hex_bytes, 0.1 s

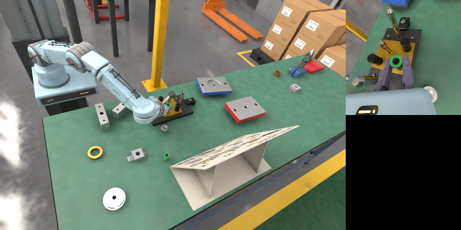R 73 682 652, 57 50 65, 74 1 -67, 23. Camera 765, 10 74 66, 99 -13 0

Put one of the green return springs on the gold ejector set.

7E3800810800800800D27
